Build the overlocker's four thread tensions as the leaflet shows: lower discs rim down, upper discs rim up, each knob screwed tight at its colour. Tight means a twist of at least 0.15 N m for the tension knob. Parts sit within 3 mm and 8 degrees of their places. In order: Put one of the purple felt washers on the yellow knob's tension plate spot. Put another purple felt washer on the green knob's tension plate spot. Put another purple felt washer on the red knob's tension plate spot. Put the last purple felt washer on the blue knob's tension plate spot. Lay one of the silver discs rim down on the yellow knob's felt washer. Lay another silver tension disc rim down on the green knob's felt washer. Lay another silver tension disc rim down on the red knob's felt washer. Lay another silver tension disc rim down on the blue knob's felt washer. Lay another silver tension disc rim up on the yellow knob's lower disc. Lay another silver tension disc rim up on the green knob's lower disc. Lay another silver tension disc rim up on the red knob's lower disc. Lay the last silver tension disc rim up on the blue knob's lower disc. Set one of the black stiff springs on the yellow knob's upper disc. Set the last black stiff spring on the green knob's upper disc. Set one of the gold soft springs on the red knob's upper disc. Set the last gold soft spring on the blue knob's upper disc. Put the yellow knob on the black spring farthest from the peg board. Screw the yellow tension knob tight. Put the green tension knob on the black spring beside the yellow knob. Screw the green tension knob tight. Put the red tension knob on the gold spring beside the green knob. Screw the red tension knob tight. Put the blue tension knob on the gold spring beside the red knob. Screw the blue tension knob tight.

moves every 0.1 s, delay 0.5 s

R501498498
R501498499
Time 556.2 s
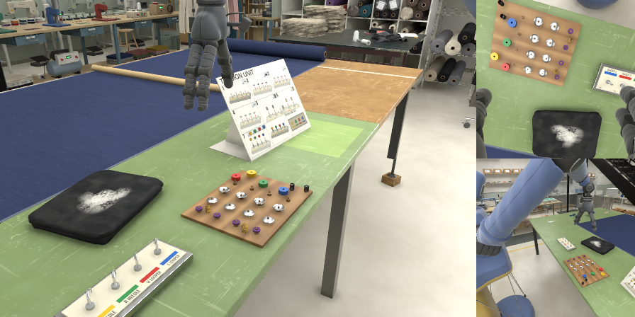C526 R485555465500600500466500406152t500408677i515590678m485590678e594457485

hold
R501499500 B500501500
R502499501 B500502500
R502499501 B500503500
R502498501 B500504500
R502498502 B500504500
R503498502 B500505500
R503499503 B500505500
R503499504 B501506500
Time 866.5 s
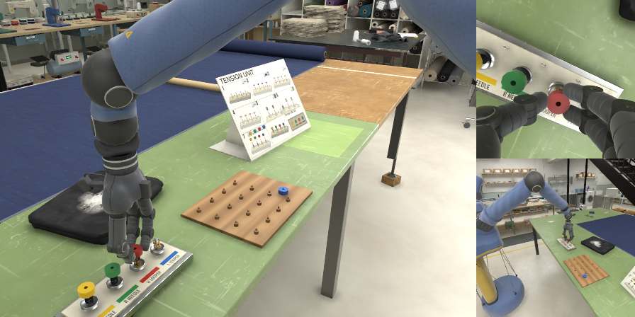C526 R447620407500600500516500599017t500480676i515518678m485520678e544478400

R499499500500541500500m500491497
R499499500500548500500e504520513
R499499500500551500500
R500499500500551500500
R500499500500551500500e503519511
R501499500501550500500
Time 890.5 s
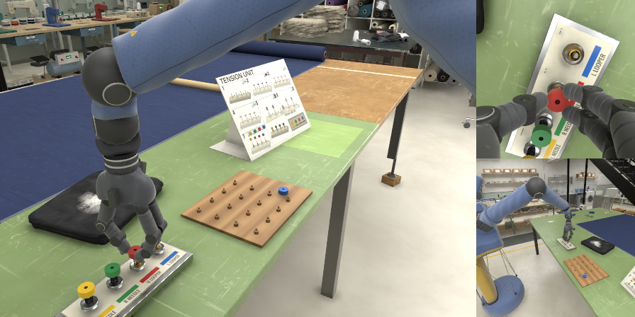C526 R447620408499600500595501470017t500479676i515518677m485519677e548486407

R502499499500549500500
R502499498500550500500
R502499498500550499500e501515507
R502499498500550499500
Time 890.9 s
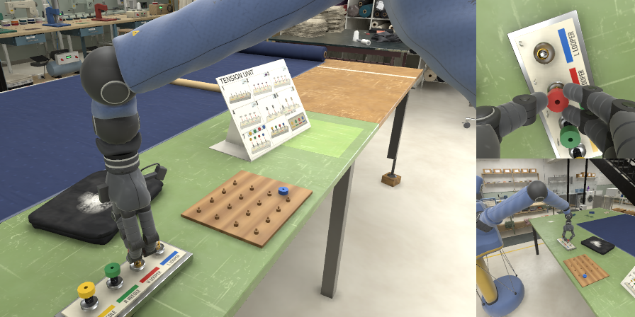C526 R447620409500600500555500416017t500479676i515518677m485519677e550490410

R502499498500549500500
R502499498500550500500m500494498e502514506
R501499498500551500500
R501499498500550500500
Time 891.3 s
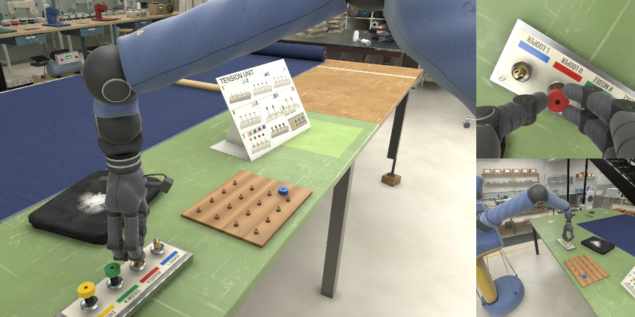C526 R448620409499600500485500401017t500480676i515518678m485519678e551495412

R500499498500548500500e499513504
R500499498500548500500
R500499498500548500500e498513504
R500499498500549500500
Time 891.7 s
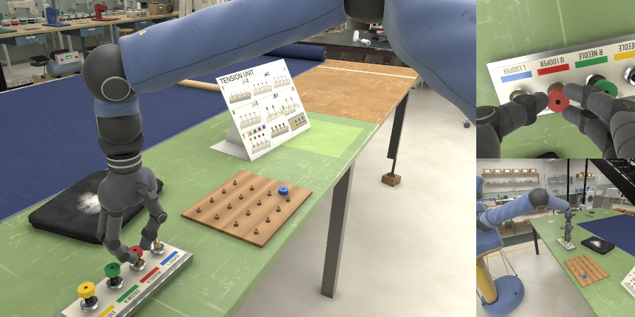C526 R448620409500600500422499437017t500480676i515518678m485520678e553500415

R499499498500546500500
R499499498500545500500
R499499498500542500500
R500499499500528500500
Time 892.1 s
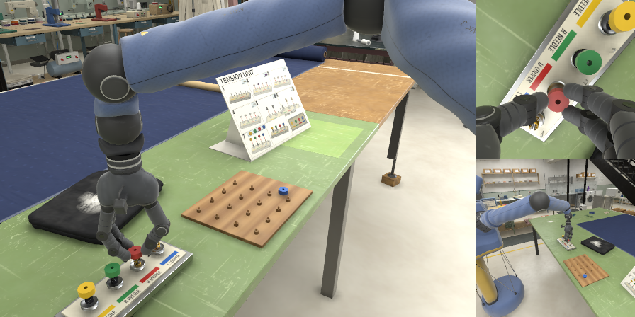C526 R448620408499600500400499505017t500480676i515518678m485519677e553504416

hold
R500499499500502500500
hold
hold
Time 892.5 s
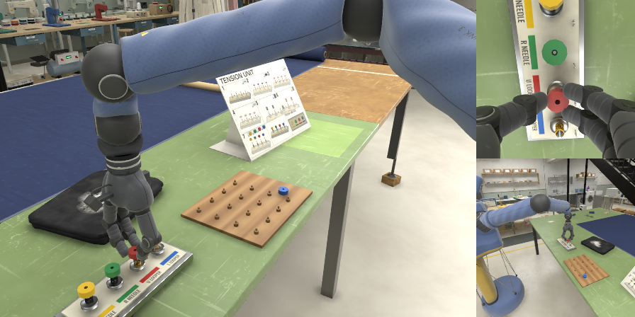C526 R448620408499600500426500567017t500480676i515518678m485519677e554507417

R500498499t500505499i500496499m500496499e496495497
R500497499t500502499i500498499m500499499e496492496
R500496499t500499500i500501500m500501500e496492496
R500495499501496500500t500498500i500502500m500502500e497493497
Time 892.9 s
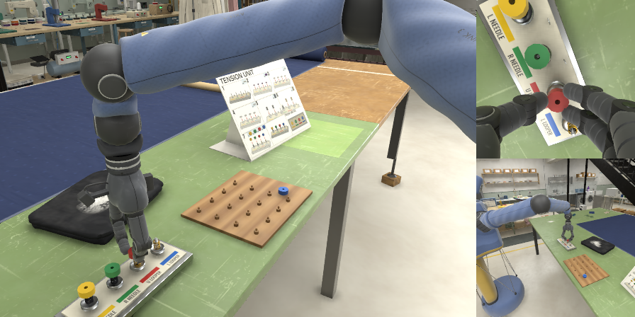C526 R448620408500600500446500584017t500479676i515518677m485519677e553508418

R501494499501479500500t500497500i500504500m500503500
R501495499500461500500t500497500i500504500m500504500
R502497499500454500500e499498499
R501497500500455500500i500503500m500503500
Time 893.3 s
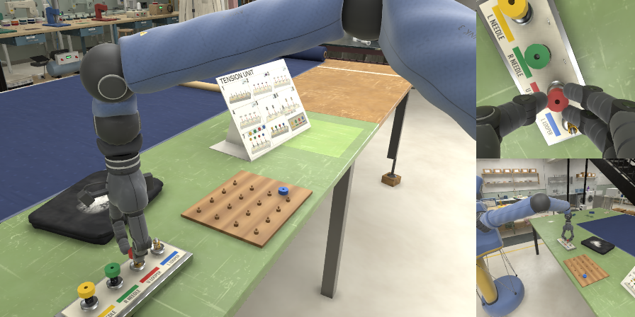C526 R448620408500600499446500584017t500479676i515518678m485519677e553505417

R502499500500455500500t500499500i500503500e498497498
R501498499500453500500t500499500
R501498499500451500500e497494497
R500497499500451500500t500499500
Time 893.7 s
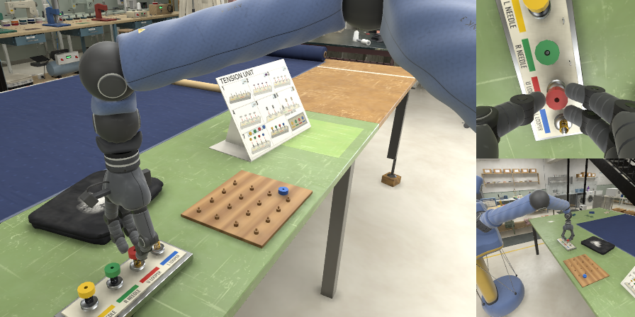C526 R448619408500600500423500564024t500476676i515521678m485522677e552501415

R501499500500450500500
R500499500500450500500m500501500
R500498499500450500500e496493495
R500498499500450501500
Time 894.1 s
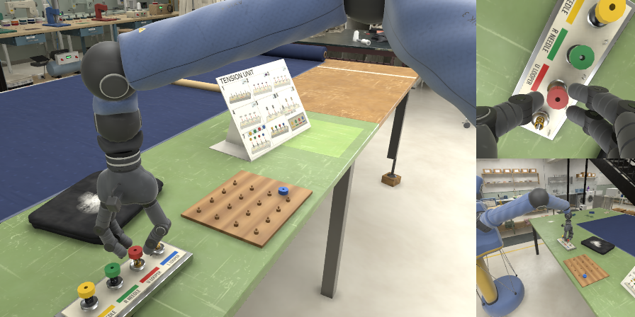C526 R448619408500600500400500501028t500474676i515525678m485525677e552499414

R501499499500450500500
R500497499500450500500
R499498498500450500500
R500499499500450501500e494491494
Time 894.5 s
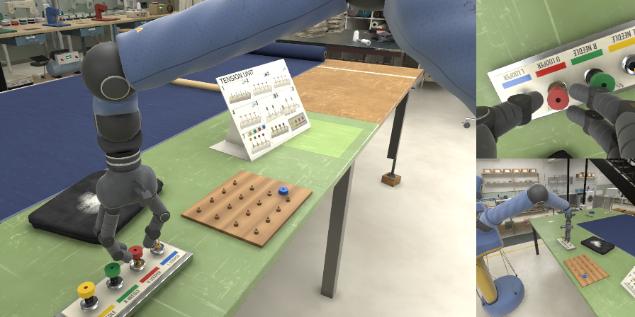C526 R448619409500600500425500433030t500473676i515525678m485525677e551493411

R500498499500449501500
R500498499500451500500
R499498498501451500500e491489490
R499498498501449501500
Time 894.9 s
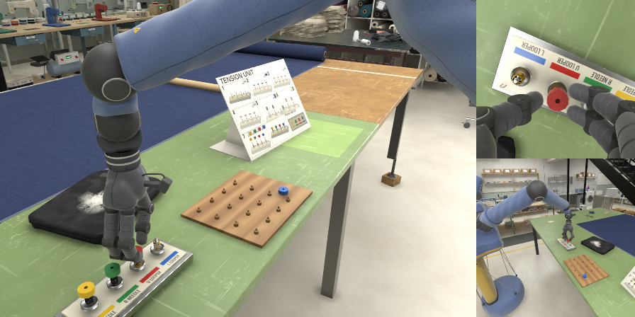C526 R448619409500600500490500400030t500473676i515525678m485526677e549488408

R500498498500449501500
R500498498500448500500
R500498497500447500500
R500498497500448500500e489489488
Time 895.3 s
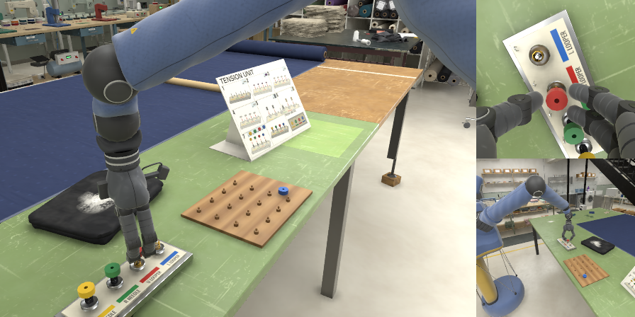C526 R447619409500600499560499420030t500473676i515525678m485526677e547482404

R501498498500448500500
R501497498500448500500
R501497498500449501500
R501497498500450501500e490491488
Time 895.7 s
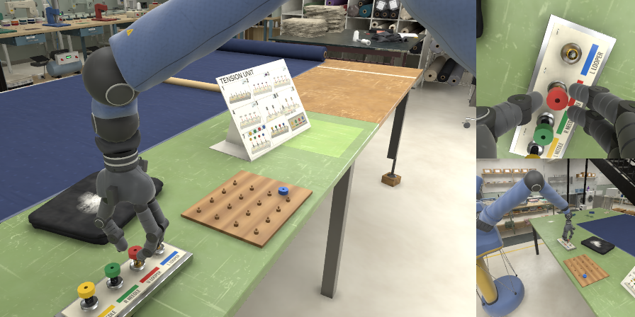C526 R447619408500600500599500484030t500473676i515525678m485526677e543475399

R502498499500452500500t500503500i500497500m500497500e492497493
R502499499500452500500t500504499m500498500e495502499
R501500499500452500500t500504500m500497500e497504502
R501500499500465500500t500504500i500496500m500496500e499507505
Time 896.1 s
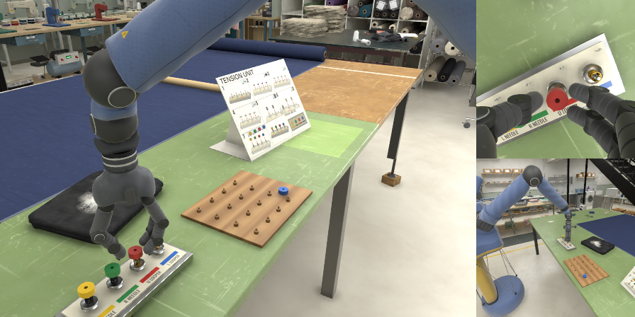C526 R447619408500600500582500557030t500473676i515525678m485526677e539469392

R501501498500485500500t500504501e500510508
R501501499t500499500i500496500m500496500e502512510
R501501499t500498500i500496500m500500501e502512510
Ri500496500m500501500e500510508
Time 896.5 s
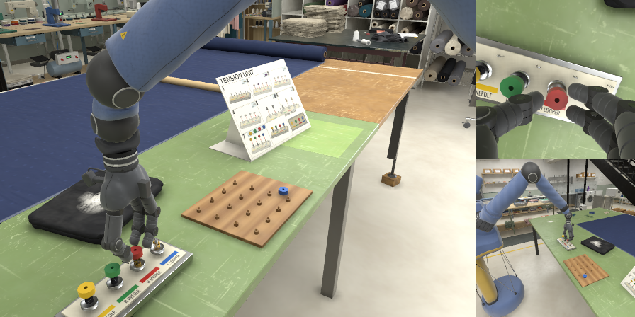C526 R447619408500600500523500597026t500475676i515524678m485524677e537465388

Rt500506499i500499500m500498500
Rt500512496i500495498m500493498
hold
R501499499t500509497i500494498
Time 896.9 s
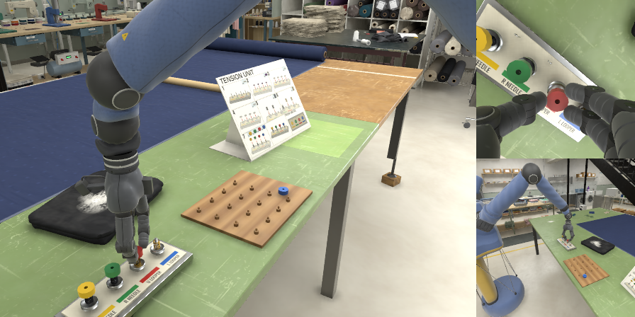C526 R447620408500600500491500600021t500478677i515520678m485521678e538467390

Rt500510496i500493497m500493497
Rt500512496i500492497m500491497
R501499499500510500500t500513496i500491497e503512510
R500499499500523500500t500514495i500490497m500490497
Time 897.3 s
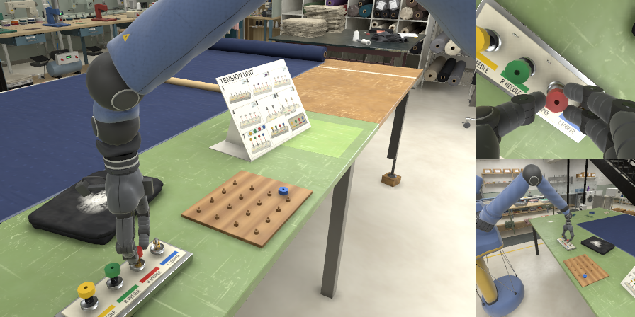C526 R447620408500600500491500600020t500478676i515519678m485520678e539468391

R500499500500536500500t500515494i500489496m500489496e506519517
R500499499500546500500t500516494i500489496m500488496
R500499499500552500500
R500499499500553500500
R500499499500552500500e505521515
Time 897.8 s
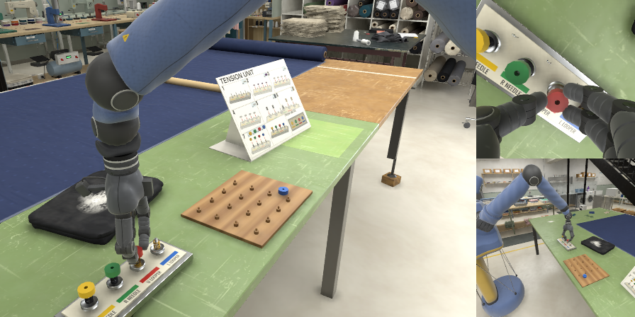C526 R447620407500600500497500600018t500479676i515518677m485520678e540469393

R500499499500551500500
R501499499500551500500
R501499499500550500500e503520512
R501499498500550499500
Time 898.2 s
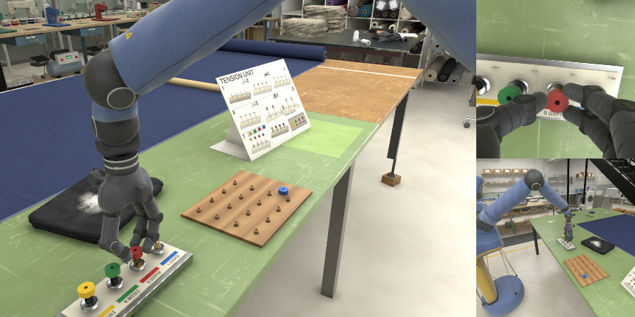C526 R447620408500600500557500582018t500479676i515518677m485520678e543476399

R501499498500550499500
R501499498501550500500e501518509
R501499498501550500500
R501499498500550500500
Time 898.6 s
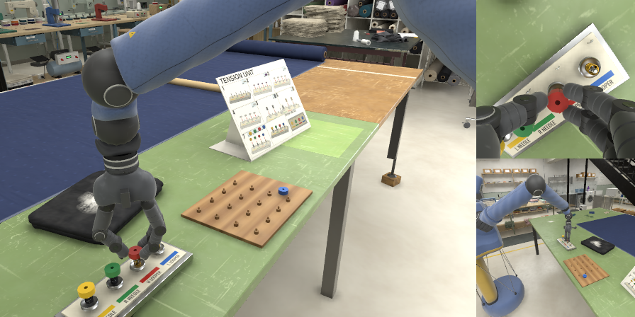C526 R447621408499600500598501520017t500479676i515518677m485520678e546483405

R501499498500550500500e502516508
R501499498500550500500
R500499498500550500500
R500499498500550500500e501516507
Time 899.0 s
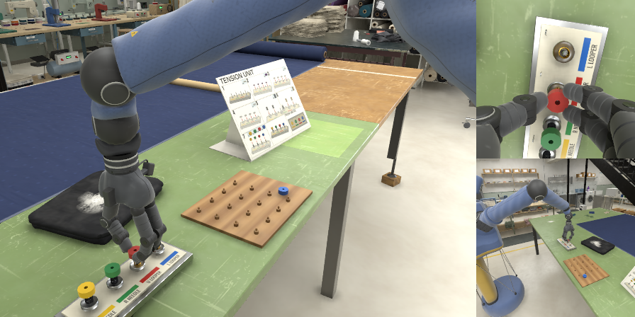C526 R447620409500600500586500448017t500479676i515518677m485520678e549489409

R500499498500551500500
R500499498500550500500
R500499498500548500500
R500499498500542500500e497498498
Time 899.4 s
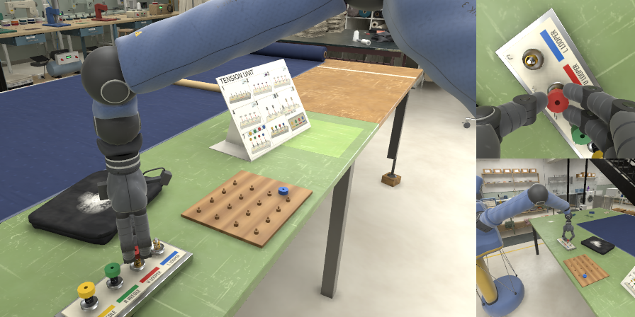C526 R448621409500600500528500404017t500479676i515518677m485520678e551495412

R500498499500535500500e495489494
R500498499500528500500e494486493
R500498499500525500500
R500498499501522500500
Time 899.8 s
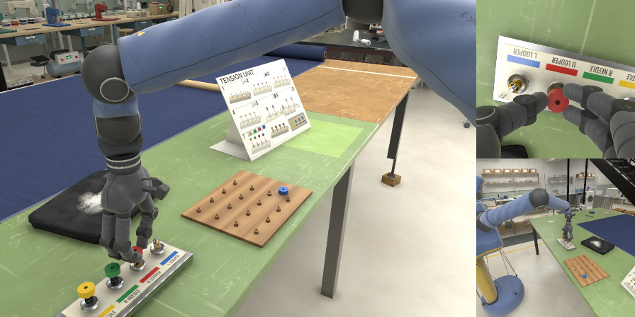C526 R448621409500600500455500411017t500480676i515518677m485520678e552500414

R500498499501520500500
R500498499500515501500
R500498499500510501500m500487495
R500498500500508500500
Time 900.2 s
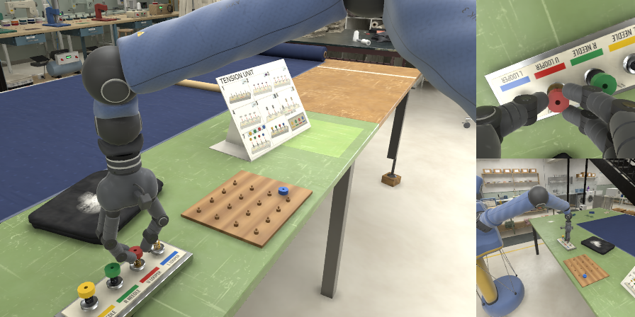C526 R448621408500600500416500446016t500480676i515517677m485519677e551496413

R500498500500508500500
R501498499500498500500
R501498499
hold
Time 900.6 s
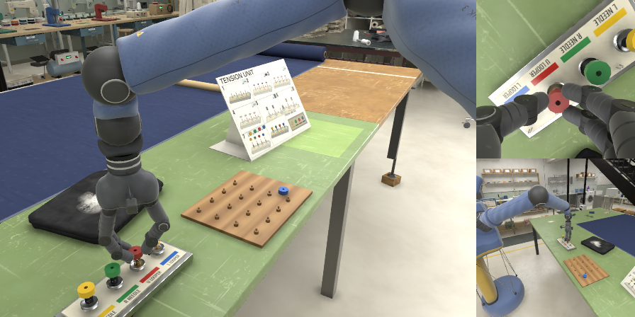C526 R448621408500600500404500472015t500481676i515516677m485520678e552497413

hold
hold
Rt500509497i500494498m500492497
Rt500501500i500499500m500499500
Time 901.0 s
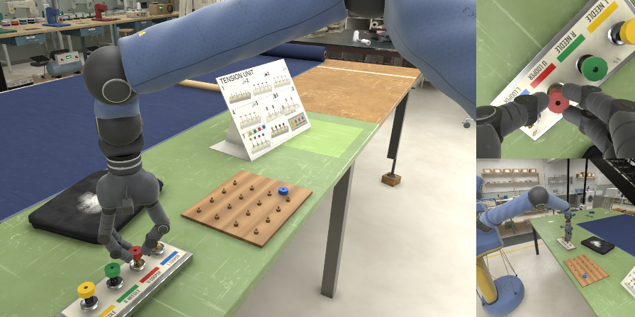C526 R448621408500600499402500478015t500481676i515516677m485520677e552497413

Rt500499500i500501500m500501500
Rt500497500i500503500m500502500
Rt500496500i500504500m500503500
Rm500503500
Rm500503500
hold
R500496498t500498500i500503500
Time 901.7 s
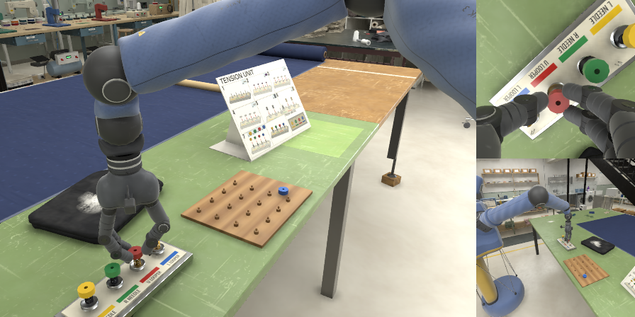C526 R448621408500600499403500476017t500480676i515517677m485521678e552496413

R500490498i500504500m500501500
R504484502501495500500t500497500
R512479510500483500500
R521479519500472500500
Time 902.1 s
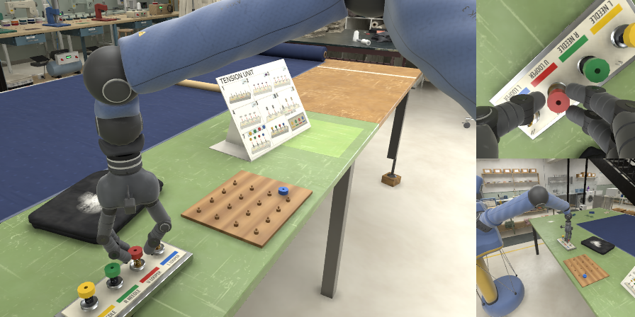C526 R448621408500600499403500476025t500476676i515521677m485524678e552497413

R531487529500466500500e529498506
R536494535500464500500e532503508
R538498537500463500500i500501500e531503507
R536498535501461500500e528501505
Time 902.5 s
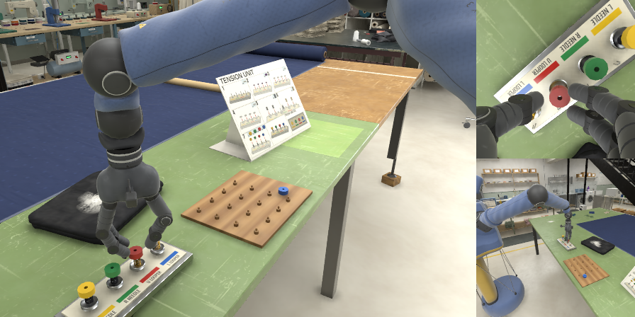C526 R449617409500600500405500470029t500473676i515525677m485525678e553495413

R535498533501460499500e525502504
R535498533501460499500e520492498
R535498533501460499500e514478491
R534497532501461500500e512478491
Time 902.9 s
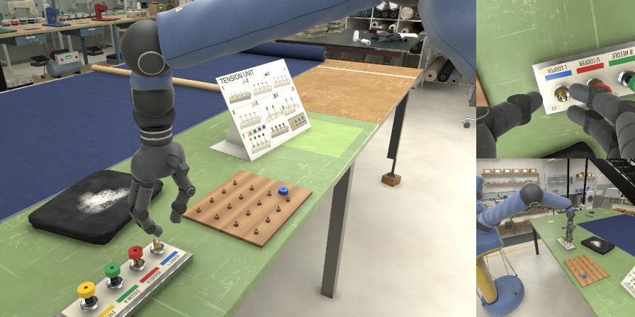C526 R462612423499600499431499427031t500472676i515525677m485525678e566493415

R534497533501459500500e514487495
R534498532501459500500
R534499532501459500500
R534498532501460499500
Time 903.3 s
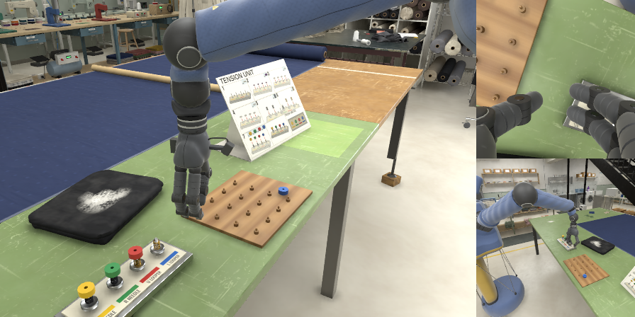C526 R477612438500600499483499401031t500472676i515526678m485526678e579491416

R534497532501460500500
R534497532501459500500
R536498534501457500500
R536499534501458500500
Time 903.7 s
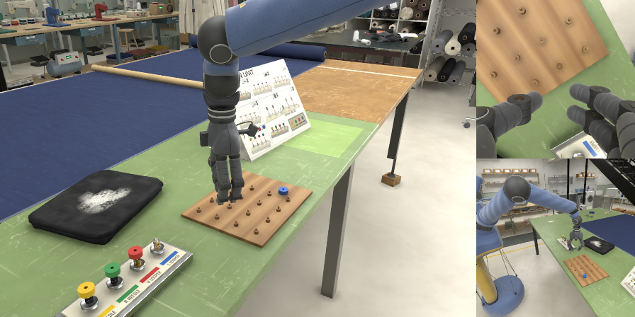C526 R492612453499600500543500409031t500472676i515526678m485526678e587484413

R536501535501459500500
R536505534501459500500
R536511534501459500500
R531519529501460500500
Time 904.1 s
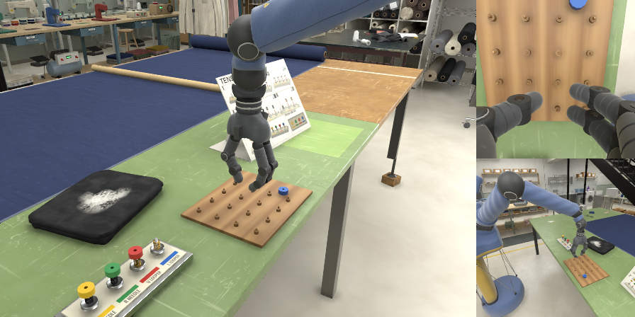C526 R506612468499600500587500450031t500472676i515526678m485525678e592480411

R522524520501463500500
R513524511501465500500
R507519504501467500500
R502509499501479500500
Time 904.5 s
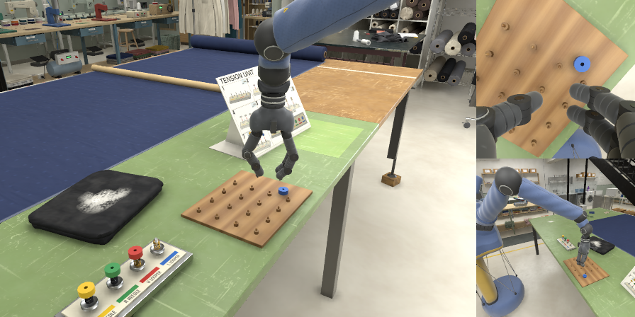C526 R521614483499600500600501510031t500472676i515526678m485526678e592476409

R501502498501492500500
hold
hold
hold
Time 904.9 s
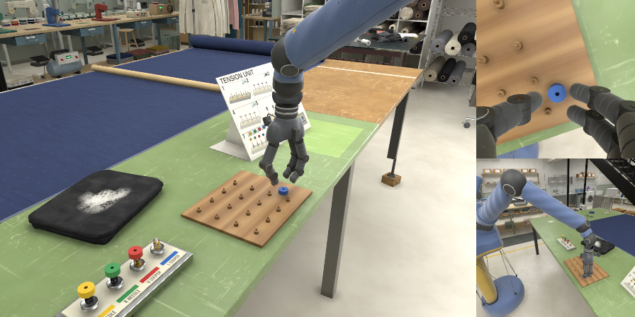C526 R529625492500600500580500560031t500472676i515526678m485526678e587478410

hold
hold
R500498498
hold
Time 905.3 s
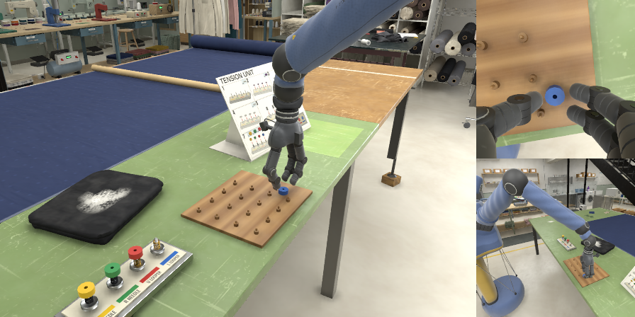C526 R530627492500600500571500570031t500472676i515526678m485526678e584477409

hold
R500504497
R500510496
R501512497
R501509498
R500504498
R500500498
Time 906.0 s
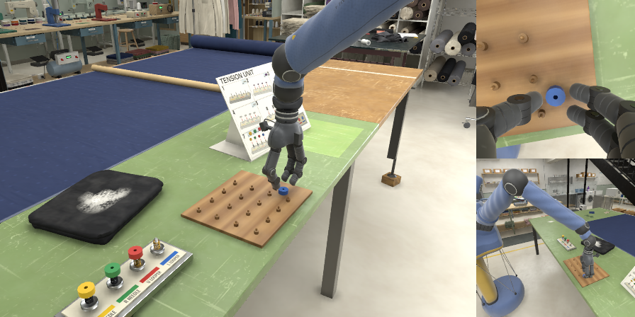C526 R529627492500600500572500570031t500472676i515526678m485526678e584477409

hold
Rt500504500i500497500m500496500
Rt500505500i500496500
Rm500496500
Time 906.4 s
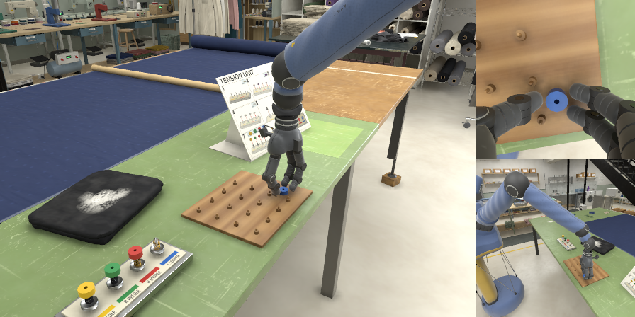C526 R529632491500600500572500570031t500472676i515526678m485526678e584480411

Rt500505500i500496500m500495500
Rt500505500i500496500
Rt500499500m500501500
Rt500499500i500496501m500501500
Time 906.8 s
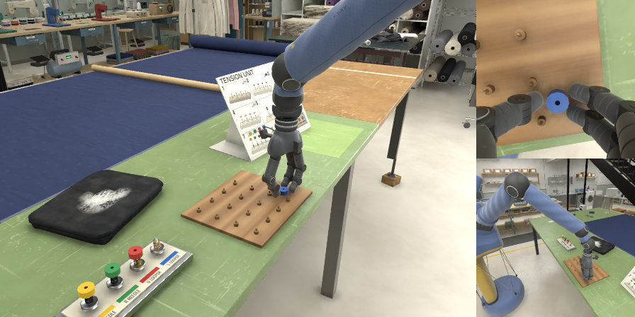C526 R529632491500600500572500570028t500474676i515525678m485524678e584480411

hold
Rt500502499i500501500m500499499
Rt500505499i500499499m500496499
hold
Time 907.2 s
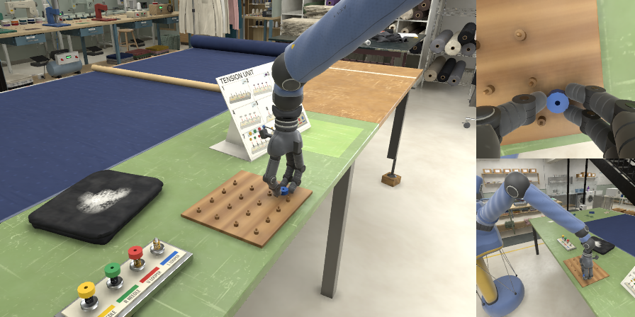C526 R529632491500600500572500570021t500478677i515521678m485522679e584480411

Rt500504499i500498499
Rt500504499i500497499m500495499
Rt500505498
Rt500506498i500496499m500494498
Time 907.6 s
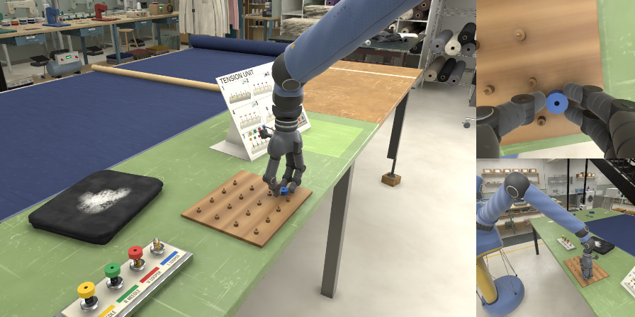C526 R529632491500600500572500570021t500477677i515519678m485522678e584480411

hold
hold
R501493499m500494498
R500487499500499500500
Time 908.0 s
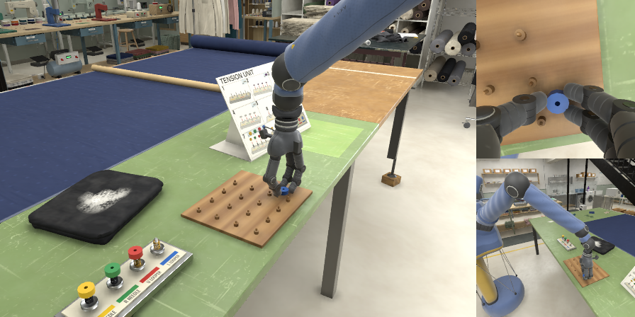C526 R529632491500600500572500570019t500479677i515519678m485522678e584480411

R499476497500497500500e499495497
R496468494500495500500
R486463485500493500500
R476466476500492500500
